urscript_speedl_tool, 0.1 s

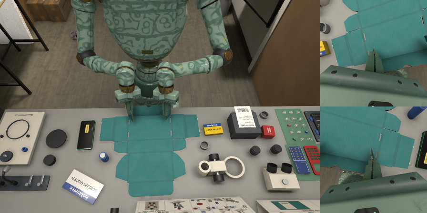R -149 843 490, 0 91 -42, -87 -20 -44, 2. L 25 837 480, 1 91 -42, -90 19 40, 2. Base. Camera 1683, 0 85 52, 100 0 0

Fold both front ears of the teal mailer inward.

speedl(in_tool([-0.010, -0.064, -0.005, -0.02, 0.02, -1.56]), a=5) # right
rq_move(255) # right
speedl(in_tool([-0.015, 0.081, 0.001, 0.00, 0.01, 1.58]), a=5) # left
rq_move(255) # left
set_base([0.000, 0.000, 0.00])
